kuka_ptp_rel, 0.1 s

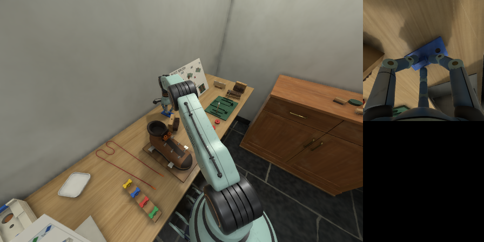R joints 32 55 51 6 65 22, 553 -353 37, 1 0 -100, 56 -83 1, 25, tips 0 -21 146, 18 10 146, -18 10 146. Torso joints 217. Base. Camera 25 147 666, 43 -55 -72, -79 -62 0

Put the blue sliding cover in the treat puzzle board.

PTP_REL {A1 0.00, A2 0.07, A3 0.00, A4 0.01, A5 -0.08, A6 -0.01}
GRIP(23.3)
SET_thumb({thumb_x 0.0, thumb_y 1.4, thumb_z -0.5})
